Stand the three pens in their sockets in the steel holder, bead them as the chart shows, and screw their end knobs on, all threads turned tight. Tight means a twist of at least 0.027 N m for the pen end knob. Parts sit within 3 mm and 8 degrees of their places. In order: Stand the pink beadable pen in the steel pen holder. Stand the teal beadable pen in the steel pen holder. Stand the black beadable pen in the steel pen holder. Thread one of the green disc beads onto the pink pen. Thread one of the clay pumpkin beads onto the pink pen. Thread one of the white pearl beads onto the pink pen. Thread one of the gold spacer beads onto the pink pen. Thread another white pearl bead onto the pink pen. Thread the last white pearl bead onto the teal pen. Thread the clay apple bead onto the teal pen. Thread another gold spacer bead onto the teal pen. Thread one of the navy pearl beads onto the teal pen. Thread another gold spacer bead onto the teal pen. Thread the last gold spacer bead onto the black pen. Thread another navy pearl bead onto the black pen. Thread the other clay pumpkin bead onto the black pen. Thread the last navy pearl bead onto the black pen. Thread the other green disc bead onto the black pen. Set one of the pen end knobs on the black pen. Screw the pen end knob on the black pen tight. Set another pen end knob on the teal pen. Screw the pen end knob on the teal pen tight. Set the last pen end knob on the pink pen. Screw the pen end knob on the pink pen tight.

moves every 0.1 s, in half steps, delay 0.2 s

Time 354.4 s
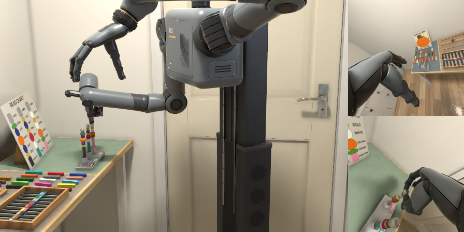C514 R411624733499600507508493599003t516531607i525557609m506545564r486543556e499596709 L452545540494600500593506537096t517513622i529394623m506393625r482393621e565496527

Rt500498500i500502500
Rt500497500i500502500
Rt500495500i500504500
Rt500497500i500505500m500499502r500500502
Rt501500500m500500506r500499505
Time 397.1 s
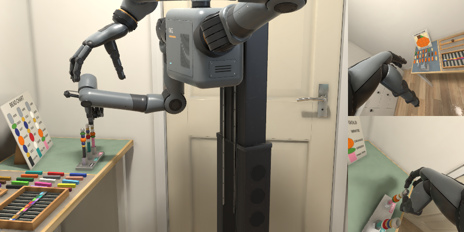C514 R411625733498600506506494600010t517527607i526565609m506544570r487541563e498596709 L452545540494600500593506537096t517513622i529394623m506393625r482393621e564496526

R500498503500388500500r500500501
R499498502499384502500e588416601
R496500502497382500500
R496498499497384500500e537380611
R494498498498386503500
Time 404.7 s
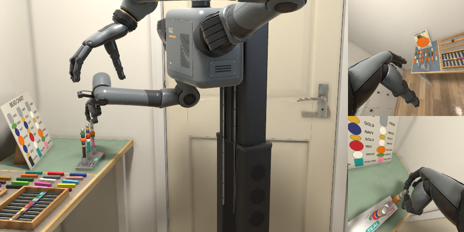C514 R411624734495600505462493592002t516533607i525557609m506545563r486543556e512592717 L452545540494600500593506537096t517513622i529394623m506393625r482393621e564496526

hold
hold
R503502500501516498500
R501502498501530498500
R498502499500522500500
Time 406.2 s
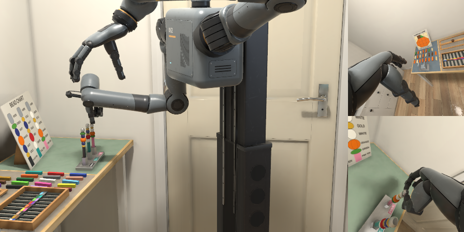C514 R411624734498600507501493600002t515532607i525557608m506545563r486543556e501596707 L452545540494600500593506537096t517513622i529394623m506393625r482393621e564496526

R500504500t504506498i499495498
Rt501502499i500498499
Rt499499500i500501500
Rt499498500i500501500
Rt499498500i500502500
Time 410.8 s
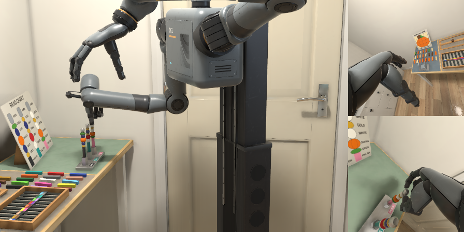C514 R411625734498600507501493600010t517528607i526564608m506544575r487540566e501596708 L452545540494600500593506537096t517513622i529394623m506393625r482393621e564496526

R500448490t500494500i500506500
R497434475t500489501i501512501
R496428461t500486503i501515503e463506476
R494428449e457512425
R494434449e456508388
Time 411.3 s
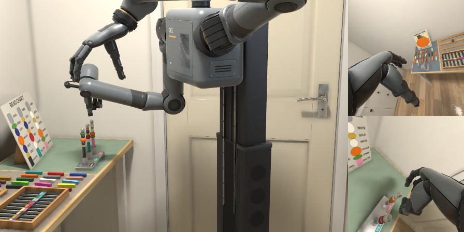C514 R411612730498600507501493600021t517520608i526572609m506544575r487540566e497596708 L452545540494600500593506537096t517513622i529394623m506393625r482393621e564496526

R495438452e458498390
R497448459e464492413
R497462472e473492440
R498476486e482494465
hold
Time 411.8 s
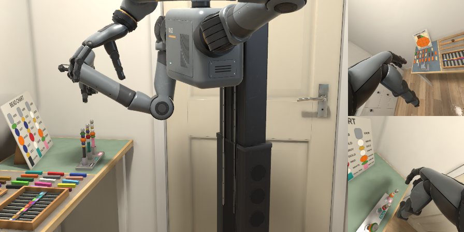C514 R410595717498600507501493600033t517513610i527580611m506544575r487540566e486597684 L452545540494600500593506537096t517513622i529394623m506393625r482393621e564496526

R500498500
hold
L500500500
hold
hold
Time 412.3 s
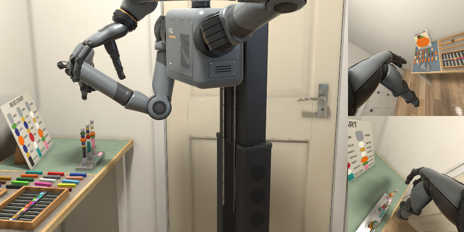C514 R410593716499600507501493600033t517513610i527580611m506544575r487540566e484597679 L452545540494600500593506537096t517513622i529394623m506393625r482393621e564496526

hold
hold
hold
hold
hold
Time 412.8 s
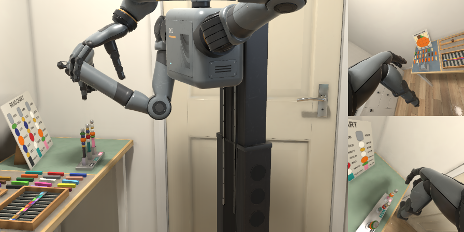C514 R410593716499600507501493600033t517513610i527580611m506544575r487540566e484597679 L452545540494600500593506537096t517513622i529394623m506393625r482393621e564496526

done
